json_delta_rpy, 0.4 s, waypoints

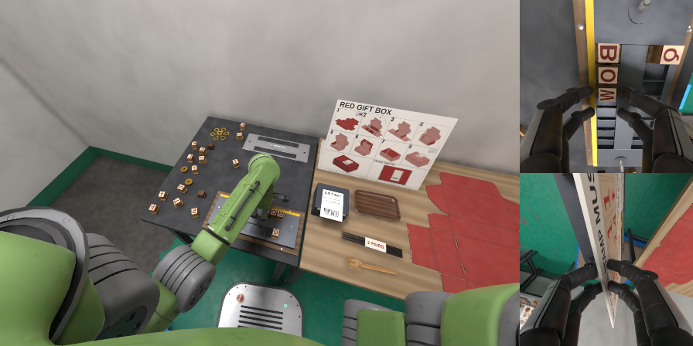R -18 -672 1117, -10 -36 -93, 98 14 -16, 0, tips 19 -7 145, 18 7 146, -18 7 146, -18 -6 146. L 415 42 861, -1 0 -100, -99 14 1, 40, tips 18 29 146, 18 -27 147, -18 -25 146, -18 25 146. Base. Head 8 55. Camera 102 7 1549, 57 8 -82, 14 -99 0

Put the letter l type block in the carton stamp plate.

{"right": {"position": {"x": -0.1, "y": 0.7, "z": 1.8}, "rotation": {"roll": -0.1, "pitch": 0.3, "yaw": 0.0}, "thumb": {"thumb_x": -1.0, "thumb_y": 24.0, "thumb_z": -14.0}, "index": {"index_x": -1.0, "index_y": -36.0, "index_z": -25.0}, "middle": {"middle_x": 0.0, "middle_y": -35.0, "middle_z": -22.0}, "ring": {"ring_x": -1.0, "ring_y": 37.1, "ring_z": -28.0}}, "left": {"position": {"x": 0.5, "y": 0.0, "z": 13.6}, "thumb": {"thumb_x": 0.0, "thumb_y": -0.5, "thumb_z": 0.0}, "index": {"index_x": 0.0, "index_y": -1.0, "index_z": 0.0}, "middle": {"middle_x": 0.0, "middle_y": -3.3, "middle_z": 0.1}, "ring": {"ring_x": 0.0, "ring_y": 3.2, "ring_z": 0.0}}}
